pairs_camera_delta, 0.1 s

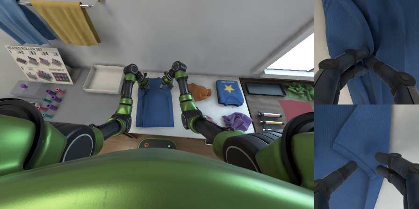R 76 -132 886, 0 40 91, 96 -25 11, 26, tips 0 -22 145, 12 21 146, -12 21 147. L -104 -127 893, 0 35 94, 96 27 -10, 0, tips 0 6 147, 12 -6 148, -12 -7 148. Base. Head 3 66. Camera 1600, 0 -41 -91

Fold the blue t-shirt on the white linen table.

R: position x=-11 y=+0 z=+4 grip=+1 thumb thumb_x=+0 thumb_y=+0 thumb_z=+0 index index_x=+0 index_y=+0 index_z=+0 middle middle_x=+0 middle_y=+0 middle_z=+0 | L: position x=-12 y=-10 z=-9 rotation rx=+0.9 ry=-1.0 rz=-2.3 thumb thumb_x=+0 thumb_y=-29 thumb_z=-18 index index_x=+0 index_y=+23 index_z=-13 middle middle_x=+0 middle_y=+22 middle_z=-12 | base forward=+0 left=+0 turn_left=+0.0
